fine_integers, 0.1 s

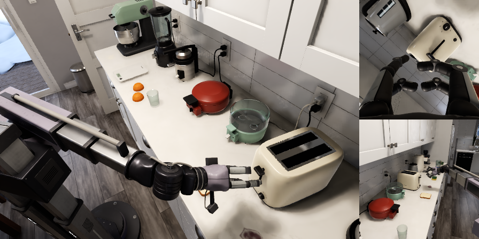R -8 -883 211, 49 -78 -38, 40 59 -70, 18, tips 18 -29 153, 18 5 116, -18 11 108, -18 -11 108. Camera -383 -846 775, 68 27 -68, 28 -95 -10
-818,-88347,21078,1701,21671,-11656,1772,1837,-2875,15270,1842,497,11618,-1842,1118,10826,-1842,-1119,10828

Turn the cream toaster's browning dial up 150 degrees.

-836,-88342,21108,1701,21669,-11657,3150,1832,-4233,15066,1842,697,12120,-1842,1137,10810,-1842,-1138,10813
